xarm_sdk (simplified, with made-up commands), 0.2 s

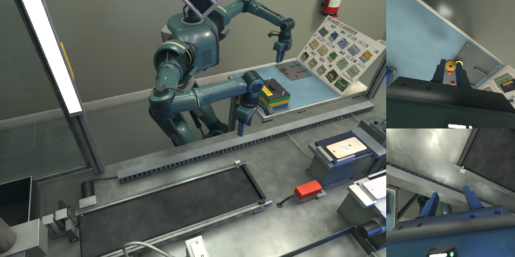R 401 -323 159, 0 -1 -100, -14 -99 1, 60. L 389 435 51, 1 0 -100, 43 90 0, 25. Base. Camera 555 -1099 894, -31 65 -69, 90 43 -1
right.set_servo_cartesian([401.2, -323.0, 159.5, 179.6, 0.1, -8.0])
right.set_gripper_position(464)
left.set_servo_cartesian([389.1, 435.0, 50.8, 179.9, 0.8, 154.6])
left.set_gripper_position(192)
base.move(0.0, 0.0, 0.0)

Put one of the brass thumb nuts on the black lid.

right.set_servo_cartesian([401.3, -323.0, 159.7, 179.7, 0.1, -7.9])
left.set_servo_cartesian([389.6, 396.6, 65.8, 180.2, 0.5, 171.1])
left.set_gripper_position(136)
base.move(-0.2, 0.0, 0.0)
